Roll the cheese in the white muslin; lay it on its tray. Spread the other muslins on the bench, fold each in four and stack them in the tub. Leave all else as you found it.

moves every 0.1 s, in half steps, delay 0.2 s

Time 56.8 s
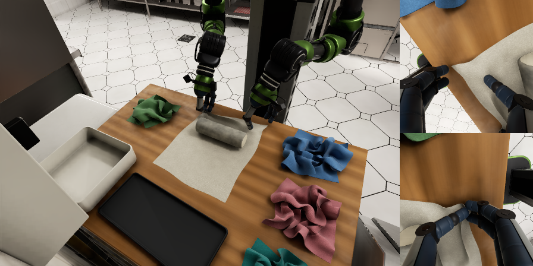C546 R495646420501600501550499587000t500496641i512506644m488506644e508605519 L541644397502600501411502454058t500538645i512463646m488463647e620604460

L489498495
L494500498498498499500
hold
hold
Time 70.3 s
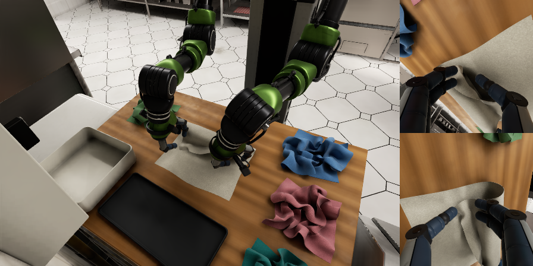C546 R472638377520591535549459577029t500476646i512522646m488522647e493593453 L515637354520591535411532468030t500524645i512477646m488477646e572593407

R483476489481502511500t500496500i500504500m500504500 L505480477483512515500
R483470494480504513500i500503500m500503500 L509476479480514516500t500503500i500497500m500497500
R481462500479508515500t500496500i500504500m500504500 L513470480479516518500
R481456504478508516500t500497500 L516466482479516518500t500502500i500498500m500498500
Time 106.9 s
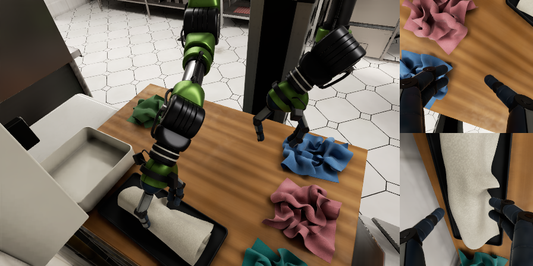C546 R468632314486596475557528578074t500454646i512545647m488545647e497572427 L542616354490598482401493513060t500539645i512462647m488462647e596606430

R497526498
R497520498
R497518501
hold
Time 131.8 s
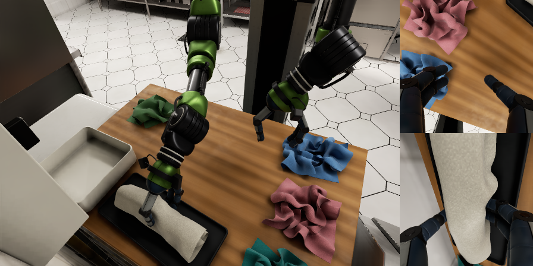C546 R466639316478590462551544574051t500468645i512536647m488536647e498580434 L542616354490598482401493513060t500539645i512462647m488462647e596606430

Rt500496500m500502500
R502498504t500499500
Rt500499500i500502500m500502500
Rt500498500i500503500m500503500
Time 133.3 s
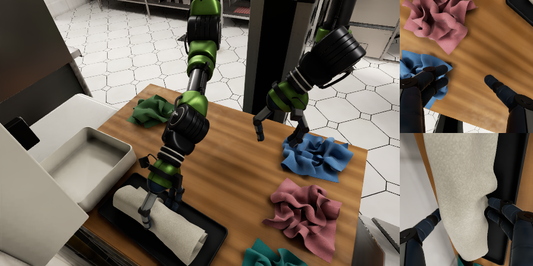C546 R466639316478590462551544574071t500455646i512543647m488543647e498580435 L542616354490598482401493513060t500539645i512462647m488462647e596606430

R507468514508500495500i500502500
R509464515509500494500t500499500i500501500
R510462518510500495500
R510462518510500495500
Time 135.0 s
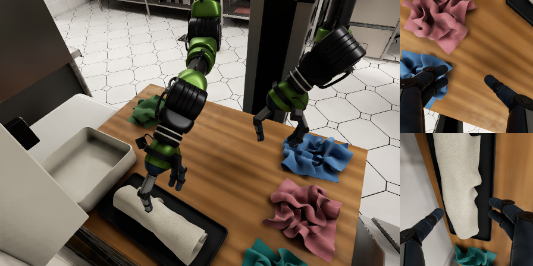C546 R469626322485595473553531579075t500453646i512546647m488545647e498582437 L542616354490598482401493513060t500539645i512462647m488462647e596606430

R483464589504504498500t500505500i500496500m500496500 L479502529t500496500i500503500m500503500
R481466600505504496500t500502500m500498500 L473502535503500499500t500499500i500501500m500501500
R474476607506506494500t500504500i500497500m500497500 L465502539503500499500i500501500
R470484609507506493500t500501500 L459502545504502498500t500499500m500501500
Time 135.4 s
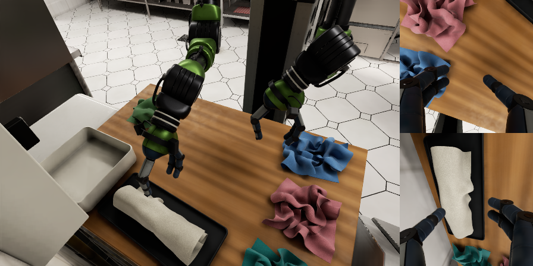C546 R468622331485595474555530578069t500456646i512543647m488543647e498588444 L540617356491598482401493513055t500536645i512464647m488464647e596606432

R466490609507508493500t500504500i500497500m500497500 L451504550t500499500i500501500
R463494609509510494500t500501500 L445504553504504498500
R461494608509510494500t500504500i500497500m500497500 L437504557504504498500i500502500m500501500
R459496609510512492500t500501500 L433502559504506498500i500501500
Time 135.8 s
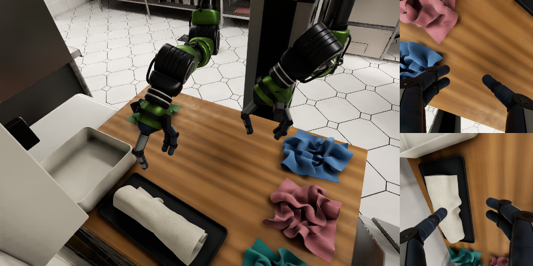C546 R463619347488597477558526577064t500459646i512540647m488540647e497595455 L534617363492598484401494514053t500535645i512465647m488465647e595606433

R460496607510512492500t500504500i500497500m500497500 L430502564505506496500t500496499i500503499m500503499
R459498609510512492500t500501500 L427502565505506496500t500498500i500502500m500502500
R463498609509512494500t500504499i500497499m500497499 L426504567504506498500t500497500i500503500m500503500
R463498609509512494500t500501500i500499500m500499500 L425504568504506498500t500500501m500501500
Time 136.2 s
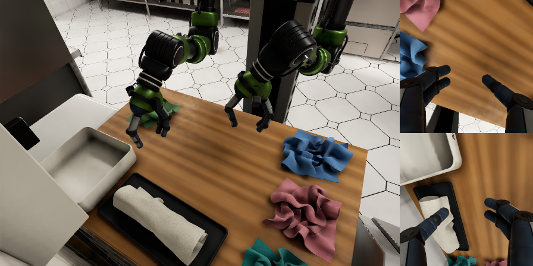C546 R457618364490598482563520575058t500462646i512537647m488537647e496599464 L524618371493599486401495516051t500534645i512466647m488466647e593606434

R468498610507512493500t500504500i500497500m500497500 L426506571504506498500i500501500m500501500
R468498610506514494500t500501500i500500501m500500501 L426504574504506498500t500499500
R469502611506514494500t500504500i500497500m500497500 L425506576506506499500t500499500i500501500m500501500
R471504612506514494500t500501500i500499500m500499500 L426508578506506499500
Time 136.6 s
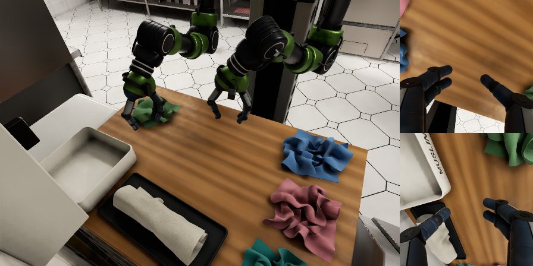C546 R450618381493599487569515571053t500465646i512535647m488535646e496603473 L512619382495599488402497519047t500532646i512469647m488468647e590605434

R472504610505512496500t500499500i500498500m500498500 L425508580506506499500t500496499i500503499m500503499
R472506610507512497500t500501500i500499500 L422508581504506498500t500499500i500501500m500501500
R474508607507512497500t500501500i500498500m500498500 L423510583504506498500t500496500i500503500m500503500
R477510606505512496500t500501500i500499500m500499500 L423512583504506498500t500500501i500501500m500501500
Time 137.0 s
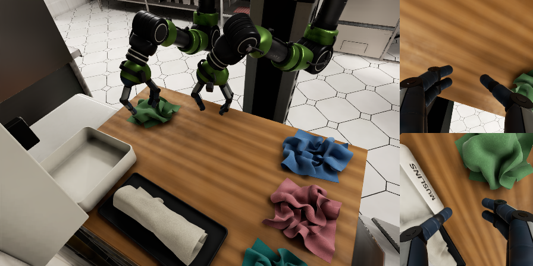C546 R445619398495599490574510566049t500467646i512533647m488533647e498605483 L500620393496600491403498522044t500531645i512470646m488470646e585605434

R480512606505512496500t500504499i500496499m500497499 L424514585504506498500t500497500i500502500m500502500
R482514602505512496500t500501500i500499500m500499500 L425516583504506498500t500499500i500499500m500499500
R486516600507512497500t500503500i500497500m500497500 L425518583506506499500t500500499i500501500m500501500
R491520596507512497500t500501500 L427522581506506499500t500499500i500499500m500499500
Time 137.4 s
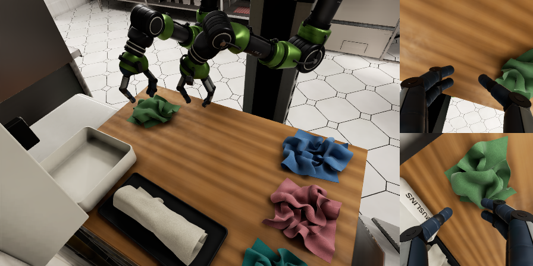C546 R441620415497600492578507562046t500469645i512531647m488531647e501607492 L487622406498600493403499525040t500529646i512472646m488471646e578603435

R497530590507512497500t500503500i500497500m500497500 L428532579506508499500t500496499i500502500m500502500
R503542585507510497500t500501500 L433540576506508499500t500499500i500503500m500503500
R506556573507508497500t500503500i500498500m500498500 L442554568505508496500t500498500i500502500m500502500
R509566560507506497500t500500501i500499500m500499500 L452560557505506496500t500494499i500505499m500505499
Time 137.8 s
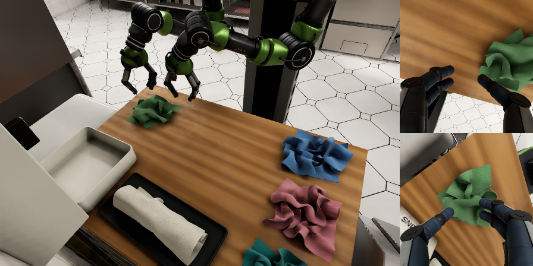C546 R438624430498600496582504557040t500471645i512529647m488529647e506607500 L475626418499600496404500529038t500527645i512472646m488472646e570601437

R508564543507506497500 L465558544t500499500i500501500m500501500
R509554530t500499500 L476548530503504499500t500502501
R508534517 L486530517i500499501
L495514508500502500500
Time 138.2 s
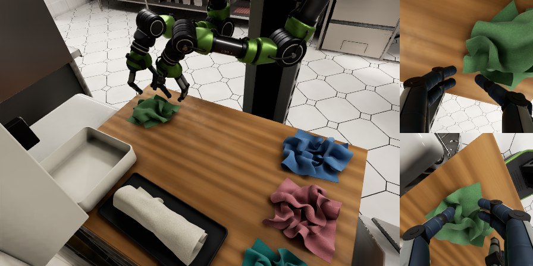C546 R439633440500600499585501553038t500472646i512527647m488527646e513607506 L466635428502600498405502532030t500522645i512476646m488476646e565599439

Lt500501500
hold
hold
R502498501
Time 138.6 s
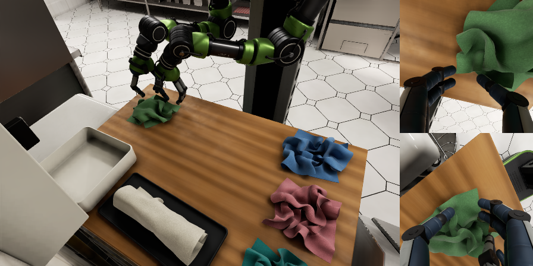C546 R439638442500600500585500552038t500472645i512527647m488527646e515606508 L464638430502600499406502533034t500526646i512475647m488475646e563598439

hold
R503498499
L504498500
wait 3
R502502501t500501500 L502500501
R501504503502500501500 L502502501
R500510504t500504499i500497499m500497499 L501508503
R500514504503500499500t500501500i500498500m500498500 L500512504
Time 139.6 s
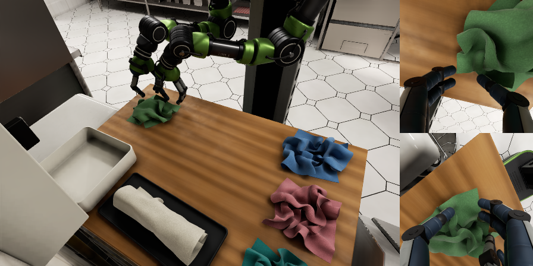C546 R439638442500600500585500552038t500472645i512527647m488527646e515606508 L464638430502600498406502533034t500526646i512475647m488475646e564598439

R500520504503500499500t500503500i500498500m500498500 L500516504
R498522503t500499500i500501500m500501500 L498518503503500499500
R498524503502500501500i500500501m500500501 L499520502
R501524503t500499500 L502520501
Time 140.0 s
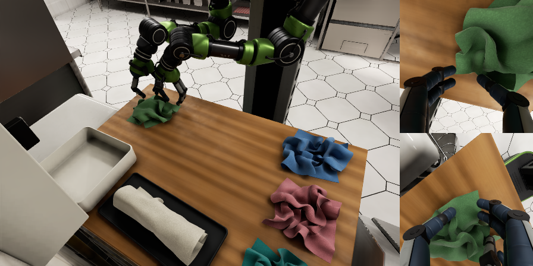C546 R439640443501600501585499552034t500474645i512525646m488525646e515606508 L464640430502600498406502533034t500526646i512475647m488475646e564598439

R502524501i500499500m500499500 L502522501500500500500
R503520502 L503520502
R502516501 L503516502
R502514501 L503512502
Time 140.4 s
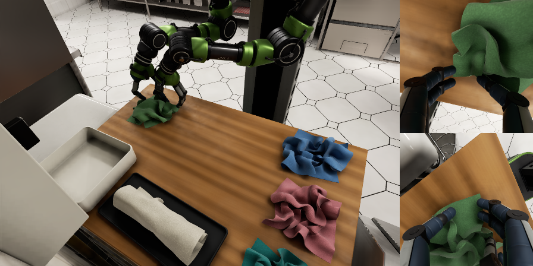C546 R439644443500600502585498552035t500474645i512525647m488525647e516606508 L463644431503600500406502533034t500526646i512475647m488475646e563598439

L502508501
L503506499
Ri500501500
Rm500501501
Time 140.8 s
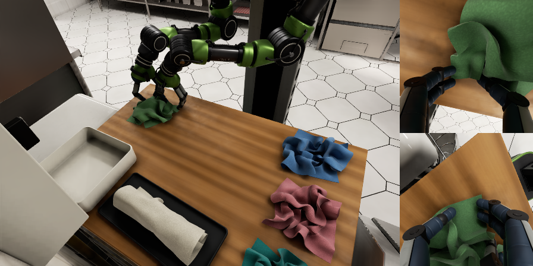C546 R438646443500600502585499552033t500474645i512525646m488525646e516606509 L463645431502600499406502533034t500526645i512475647m488475646e564598439

Rt500499501
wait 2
Rt500502500i500498500m500498500 Lt500499500i500502500m500501500
Rt500507498i500494499m500494499 Lt500494499i500505499m500504500
Rt500512496i500490497m500490497 Lt500490497i500509497m500507498
Rt500511497i500491498m500491498 Lt500489497i500509498m500508498
R503504499t500509497i500492498m500492498 Lt500490497i500508498m500508498
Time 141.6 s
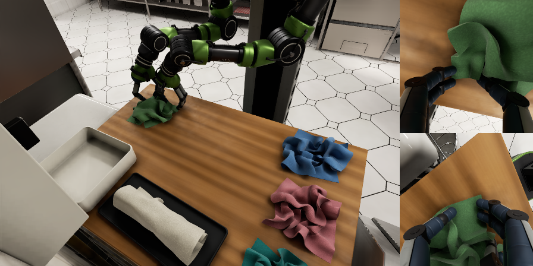C546 R438646443500600502585499552030t500476645i512523646m488524646e516606508 L463646431502600500406502533031t500524645i512476647m488476646e564598439

Rt500505499m500496500 Lt500495499m500505499
Rt500503500i500496500m500497500 Lt500497500i500504500m500504500
R501500498t500500501i500499501m500499501 Lt500500501i500501501m500501501
hold
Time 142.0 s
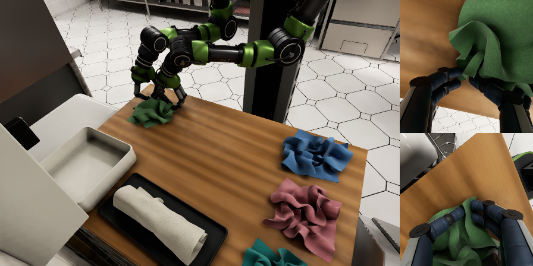C546 R439646443500600502585499552008t500488641i512514643m488514643e516606508 L464646431502600499406502533010t500512642i512486644m488485644e564598439

Rt500499501 L502500501t500501502
Rt500498502i500501501m500501502 Lt500502502i500499501m500499501
Rt500497502i500502501m500502502 Lt500503502
Rt500496502i500502502 Lm500499501
Li500499501
Ri500502501m500502502 Lm500499501
Rt500497502
